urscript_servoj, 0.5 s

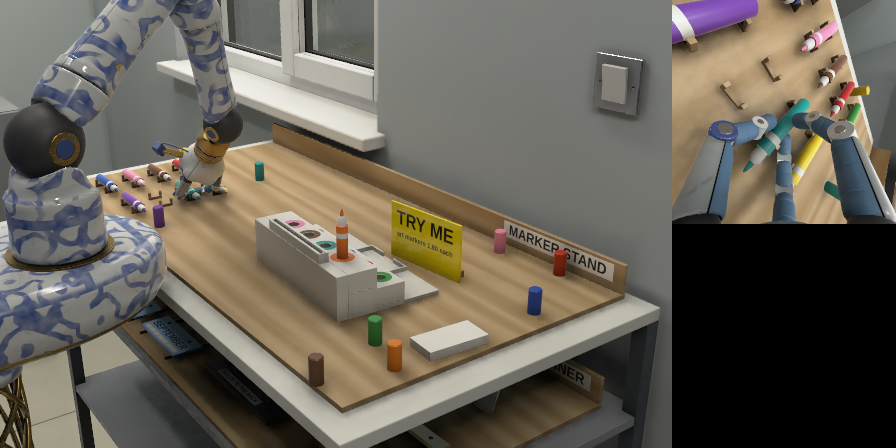R joints -14 43 12 117 89 34 -91, 430 341 30, 1 71 -70, 87 34 36, 20, tips 0 -18 146, 17 9 147, -14 8 146. Torso joints 584. Base. Camera -270 -1221 612, 53 77 -37, 82 -57 -2
servoj([-0.2417, 0.7558, 0.2031, 2.0389, 1.5449, 0.5851, -1.5839])
rq_move(220)
set_thumb([0.000, -0.018, 0.146])
set_index([0.017, 0.009, 0.147])
set_middle([-0.014, 0.008, 0.146])
set_torso([0.584])
set_base([0.000, 0.000, 0.0000])

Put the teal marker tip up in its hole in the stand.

servoj([-0.2754, 0.5937, 0.1229, 2.0859, 1.3090, 0.5883, -1.2812])
rq_move(255)
set_thumb([0.000, -0.011, 0.142])
set_index([0.008, 0.005, 0.143])
set_middle([-0.004, 0.001, 0.141])
set_base([0.000, 0.000, -0.0002])
